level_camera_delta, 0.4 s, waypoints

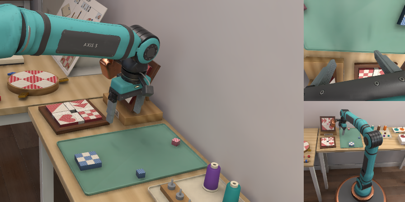R -29 557 1078, -13 98 12, -71 0 -71, 95. Camera 635, 4 43 90, 100 -9 0

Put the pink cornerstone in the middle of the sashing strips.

R627518453488482486500
